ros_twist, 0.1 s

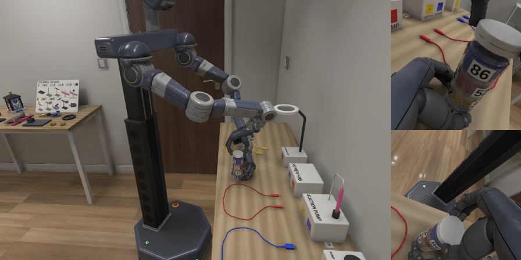R 462 -58 149, 0 0 -100, -100 -9 0, 44, tips 15 16 125, 24 74 125, 6 75 126, -10 43 56, -22 42 51. L 467 -53 20, -37 -72 -58, -89 46 0, 43, tips 16 -17 124, 24 -74 125, 7 -75 125, -10 -43 56, -22 -42 51. Base. Camera 731 -1014 729, -41 81 -42, 90 43 -5

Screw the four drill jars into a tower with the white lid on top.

right_twist: {linear: {x: 0.001, y: 0.001, z: -0.029}, angular: {x: 0.00, y: 0.00, z: 0.00}}
right_gripper: {position: 0.029}
right_thumb: {thumb_x: 0.000, thumb_y: 0.000, thumb_z: 0.000}
right_index: {index_x: 0.000, index_y: 0.000, index_z: 0.000}
right_middle: {middle_x: 0.000, middle_y: 0.000, middle_z: 0.000}
right_ring: {ring_x: 0.000, ring_y: 0.000, ring_z: 0.000}
right_little: {little_x: 0.000, little_y: 0.000, little_z: 0.000}
left_twist: {linear: {x: 0.000, y: 0.000, z: 0.000}, angular: {x: 0.00, y: 0.00, z: 0.00}}
left_gripper: {position: 0.028}
left_thumb: {thumb_x: 0.000, thumb_y: 0.000, thumb_z: 0.000}
left_index: {index_x: 0.000, index_y: 0.000, index_z: 0.000}
left_middle: {middle_x: 0.000, middle_y: 0.000, middle_z: 0.000}
left_ring: {ring_x: 0.000, ring_y: 0.000, ring_z: 0.000}
left_little: {little_x: 0.000, little_y: 0.000, little_z: 0.000}
cmd_vel: {linear: {x: 0.000, y: 0.000}, angular: {z: 0.00}}
